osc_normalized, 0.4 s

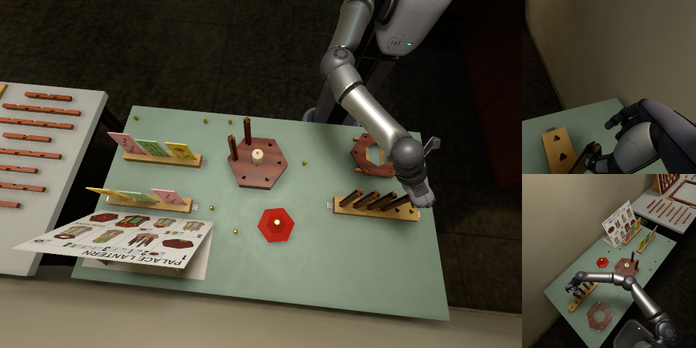R 633 28 218, -19 33 -93, 87 50 0, 27, tips 13 12 104, 12 67 105, 6 37 62, -8 34 55. Base. Camera 865 -401 865, -36 -3 -93, -11 99 1

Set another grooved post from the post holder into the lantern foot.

[-0.016, -0.007, -0.131, 0.001, 0.001, 0.015, 0.58, 0.002, 0.040, 0.001, 0.000, -0.050, 0.000, 0.000, 0.000, 0.000, 0.000, 0.000, 0.000, 0.000, 0.000, 0.000]
